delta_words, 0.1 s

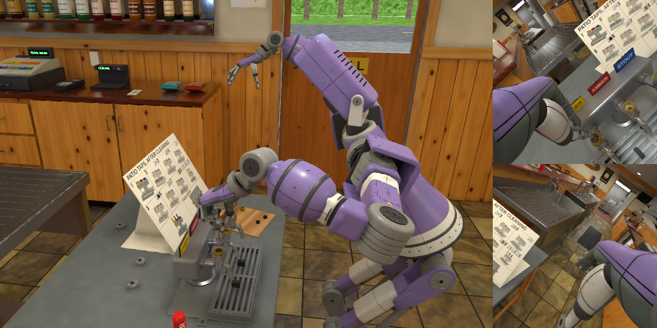R -9 365 1683, -12 99 -5, -99 -12 1, 96, tips 15 -12 123, 21 106 124, 4 106 125, -13 107 122. L -69 541 862, -3 100 1, 93 3 -36, 0, tips 15 -37 124, 17 -55 126, 6 -44 69, -10 -41 61. Base. Camera 789, 0 40 92, 100 0 0

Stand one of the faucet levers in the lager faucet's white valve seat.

R right 0t500500500i500500500r500500500 L right 1 down 6 away 1 cw 1 tipleft 1t501495499i501504499m500500500r500500500 B500500500
